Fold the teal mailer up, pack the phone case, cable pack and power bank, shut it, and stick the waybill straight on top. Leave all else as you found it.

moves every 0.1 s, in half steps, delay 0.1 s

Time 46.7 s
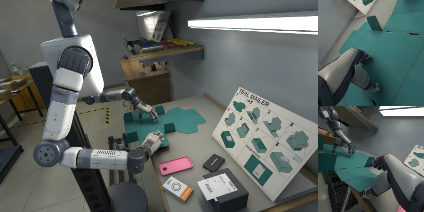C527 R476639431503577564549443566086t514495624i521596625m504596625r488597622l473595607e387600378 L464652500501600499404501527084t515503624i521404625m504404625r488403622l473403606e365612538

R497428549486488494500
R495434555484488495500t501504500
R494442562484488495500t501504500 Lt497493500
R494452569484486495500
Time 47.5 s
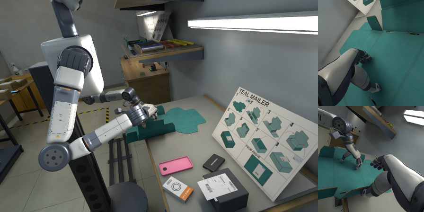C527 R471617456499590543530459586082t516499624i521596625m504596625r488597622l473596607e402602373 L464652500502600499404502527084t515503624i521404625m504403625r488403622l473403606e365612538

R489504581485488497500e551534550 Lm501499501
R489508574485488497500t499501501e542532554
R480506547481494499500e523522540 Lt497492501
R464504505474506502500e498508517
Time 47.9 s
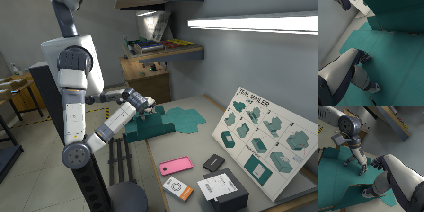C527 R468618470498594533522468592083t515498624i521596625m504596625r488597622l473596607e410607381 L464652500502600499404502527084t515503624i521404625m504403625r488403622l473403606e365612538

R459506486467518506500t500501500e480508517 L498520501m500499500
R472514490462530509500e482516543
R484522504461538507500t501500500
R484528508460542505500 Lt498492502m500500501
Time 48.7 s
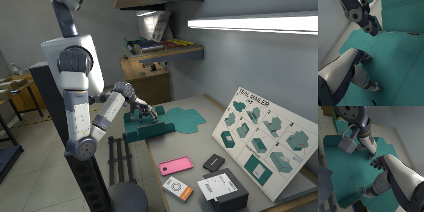C527 R455626469494599484562516577082t515499625i521596625m504596625r488597622l473596607e404613398 L464652500501600499404502527083t515502625i521404625m504403625r488403622l473403606e365612538

R485530506486532496500e490500507 Lt500490501i500506501m500503500
R489532508492528493500e478498505 Lt501483501i500509501m500505500
R486532507500526491500 Lt501484501i500506500
R482534505508524489500 Lt500487501i500502500m500504500
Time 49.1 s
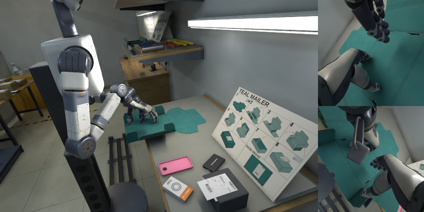C527 R452633470493597477579520559083t515498625i521596625m504596625r488597622l473596607e400612399 L464652500501600499404501527081t515503625i521409626m504404625r488403622l473403606e365612539

R474536502515522485500e431472464 Lt500490501i500499500m500502500
R468538499521518480500e422460446 Lt500493500i500497500m500501500
R461536496528516476500 Lt500495501
R460534492533514476500 Lt500496501i500496500m500500501
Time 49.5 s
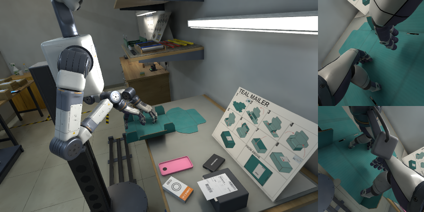C527 R446640471502599490588503547083t515498625i521596625m504596625r488597622l473596607e385605389 L464652500501600499404501527079t515502624i521411626m504406625r488403622l473403606e365612539

R468526495527510483500 Lt500497501i500496500
R483514498516504492500 Lt500497500m500499500
Lt500497500i500498499
hold
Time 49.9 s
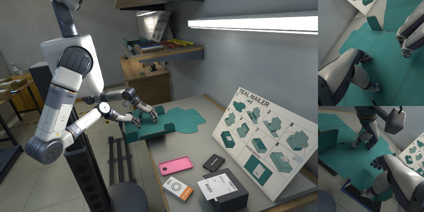C527 R440644470513599506590486541083t515498625i521596625m504596625r488597622l473596607e379598381 L464652500501600499404502527081t515503624i521406626m504407625r488403622l473403606e365612539

R504502503 Li500499500m500498501
R496508497503500494500 Lt500498500
R486520491508500480500
R483532489514500470500
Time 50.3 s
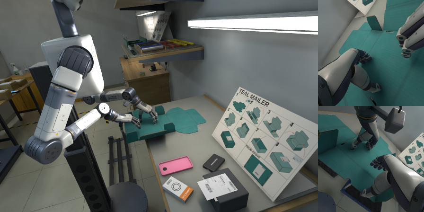C527 R440645470516598507590482540083t515498625i521596625m504596625r488597622l473596607e377596379 L464652500501600499404502527083t516504624i521405626m504407625r488403622l473403606e365612539

R484538491516500467500
R495540498515500469500
R511540508511500474500
R524522512509500482500
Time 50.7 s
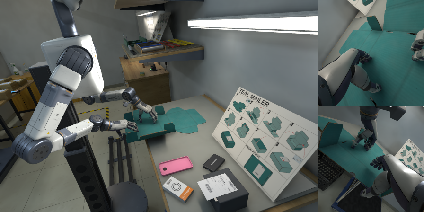C527 R438653469538591517583458537083t515498625i521596625m504596625r488597622l473596607e375593377 L464652500502600499404502527082t515503624i521405626m504407625r488403622l473403606e365612539

R529488512
R528464510497500506500
R525458509491500521500e486502516
R525464509486500530500e499512523
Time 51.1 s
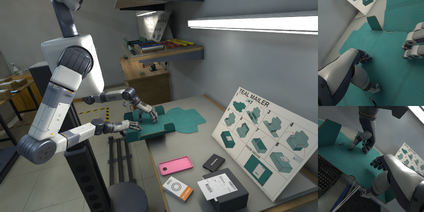C527 R442651471541589518581455537085t516495624i521596625m504596625r488597622l473596607e375594378 L464652500502600499404502527083t515504624i521405626m504407625r488403622l473403606e365612539

R525476514486500533500t499506501 L498520501500500500500
R526484515484498533500t499508501
R525488516485496535500t499510501
R523490517485494535500t500511502
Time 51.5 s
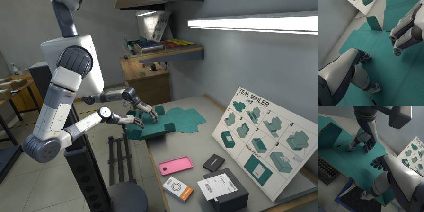C527 R446646473518598507589481541089t514492623i521596625m504596625r488597622l473596607e380601385 L464652500502600499404502527082t516503624i521405626m504406625r488403622l473403606e365612538

R523492517482492534500t501511502
R524496519482492534500t502511502e565546554
R526498520484492533500t503512502e584544551
R525500518483492532500e592538546
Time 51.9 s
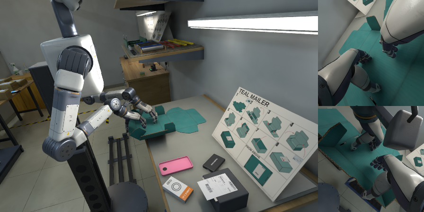C527 R448645475496600497589505546087t513494623i521596625m504596625r488597622l473596607e388607393 L464652500502600500404502527082t515503624i521405626m503406625r488403622l473403606e365612538

R525502516481492533500t504513502e598532548
R525506516479492534500t505513502e598526548
R523508517481492533500t505514502e594518545
R525512518481492533500e591510544
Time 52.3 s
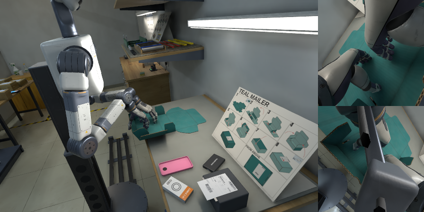C527 R451646477471594482580534549086t513495623i521596625m504596625r488597622l473596607e412615404 L464652500502600500404502527082t515503624i521405626m503406625r488403622l473403606e365612538

R529520521480492531500t505514502e590504545
R527520517484494525500t506515503e570500538 L499506503t500500501i500499500m501497501r500499500
R514520509490496515500e535500520 L502482504t500504501i500495500m501493501r500496500l499497498
Ri501510499m500506500 L506450503t500509499i500491499m501490500r500493500l499494497
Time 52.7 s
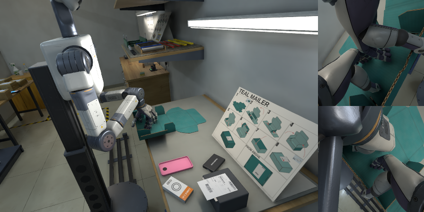C527 R455646479456585471570553548075t516499625i520587626m504590625r487594622l473596607e425615411 L464651500501600500404501527083t515503624i521404626m504404626r488403622l473403606e365612539

Ri501513499m500508501 L512422505499502498500t500508498i500491498m500491499r500493500l499493496
Ri501515498m500509500r500504499 L516416514496508500500r500494500
Rt502511501i502516498m500510500 L522424529491518500500l500497498
Rt501511501i502517497m500510500 L524440541488526499500t500501500m500499500
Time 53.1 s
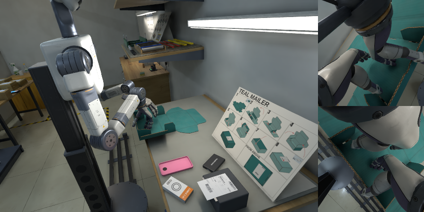C527 R455646479457585471570552549075t517499625i520588626m504591625r487596621l473596607e425615410 L466636501502600498405503531096t515512623i521394624m504394625r487394622l472398604e372613544

R504520503t501510501i502518497m500511500r500502500 L523460544488530499500
Rt500509501i502520496m500512500 L522474545488530499500
Rt500508501i502521496m500513500 L523482547486530499500
Ri503523495 L523484547486530499500
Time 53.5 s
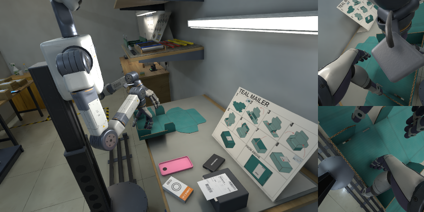C527 R455646479457585471570552549075t516500625i520588626m504592625r487597621l473596607e425615410 L469627510502599489414507550096t515512623i521394624m504393625r487393622l473399604e379609559

Rt500507501i503524495m499514500 L523486544486530499500
Rt500506501i503525494m499515500 L519490535488522499500
Ri503527493m499515499 L512496518494510501500
Rt500505501i503527493m500516499
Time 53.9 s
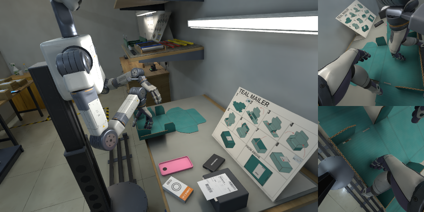C527 R455646480457585471570552549076t516501625i521591626m504593625r487598621l473596607e425615411 L473624517501598481424513564096t515512623i521394624m504393625r487393622l473399604e383604568

Ri502525492r500499500
Rt500502500i501524492
hold
Rt500501500i500519494
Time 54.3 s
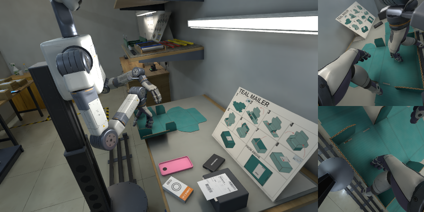C527 R455645480458586472571551550082t516502625i523600624m504599625r487597621l473596607e425615410 L472624517500598481425513564096t515512623i521394624m504393625r487393622l473399604e383604568

Rt499500500 L508504502
Rt499499499i499515495m499508500 L510504502
Ri499514496m500507500 L510504502
Rt499499500i499513497m500506501
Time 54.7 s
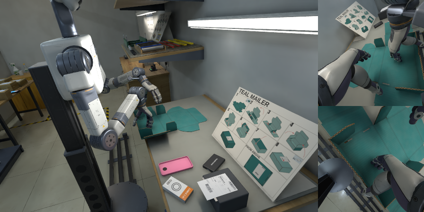C527 R455645481458587473571550550086t516500624i522601624m504600625r487597621l473596607e425615410 L473624517500598480425513564096t515512623i521394624m504393625r487393622l473399604e383605568

Ri499512497m500505501
Rt499500500i499511496
Rt499505500i499506498m500503500r500498500l499500500 Li500502501
Rt500513501i499496501m500499500 Lt507496502i500498500m500499500
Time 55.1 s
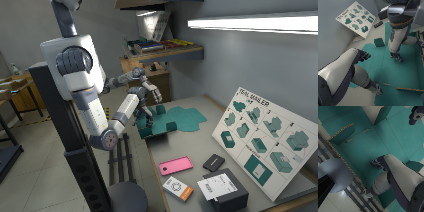C527 R455645481459587473571549550087t516497624i522600625m504599626r487597621l473596607e425615410 L473624517500598481424513564096t515512623i521394624m504393625r487393622l473399604e383605568

Rt500520501i499491502m500496500 Lt537474501i502487494m500490499r500496499l499496498
Rt500521501i499490502m500496500 Lt557443487i504472483m500477494r498485494l496492495
Rt501521500i499489501m500494500r500497500l500499500 Lt549419467i505467476m500465485r497475487l492487490
Rt501517499i499489501m500495500r500496500l500498501 Lt509414453i504477481m500467481r496472482l491486488
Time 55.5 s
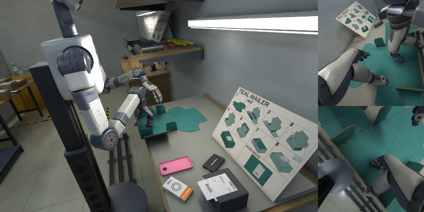C527 R456645481458587473571550550073t515508625i522596626m504595626r487595621l472594607e426615410 L474624518500598480424513564083t565473619i524376615m504376622r486383618l470394601e383605568

Rt501516499 Lt482438464m500483488r497484488l492486487
Lm500491492r498490491l495491491
Li500496495m500495495r499493493
Lt494497499l499498497
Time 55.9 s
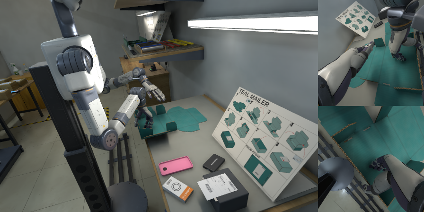C527 R455646480457585471570552549060t517513625i521585627m504590625r487592621l472592608e425615411 L473624517500598480424513564028t559398575i526362603m504349604r483359602l461379588e383605568

Rt499506500i500503499m500502500 L507502505490498510500l499500499
Rt499501500i500505499m500503500 L515504515474496523500i501496496
Rt499498500i500507499m500504500 L522504520462494531500l499497496e528504494
Rt499497500i500508499 L525506521459494533500
